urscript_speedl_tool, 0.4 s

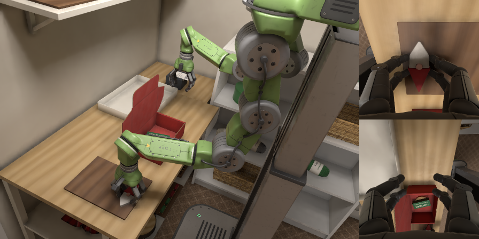R 92 652 1184, 0 100 0, 91 0 -42, 59, tips 18 -38 147, 18 38 146, -18 38 146, -18 -38 146. L -86 830 633, 0 100 0, -90 0 43, 39, tips 19 28 146, 18 -28 146, -18 -28 146, -18 29 146. Base. Camera 854, 8 59 81, 99 -13 0

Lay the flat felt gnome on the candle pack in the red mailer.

speedl(in_tool([0.000, 0.000, 0.000, 0.00, 0.00, 0.00]), a=5) # right
rq_move(134) # right
set_thumb([0.000, 0.000, 0.000]) # right
set_index([0.000, 0.000, 0.000]) # right
set_middle([0.000, 0.000, 0.000]) # right
set_ring([0.000, 0.000, 0.000]) # right
speedl(in_tool([-0.003, 0.002, -0.034, 0.00, 0.00, 0.00]), a=5) # left
rq_move(209) # left
set_thumb([0.001, -0.007, -0.002]) # left
set_index([0.000, 0.011, -0.003]) # left
set_middle([0.000, 0.009, -0.002]) # left
set_ring([0.000, -0.012, -0.002]) # left
set_base([0.000, 0.000, 0.000])
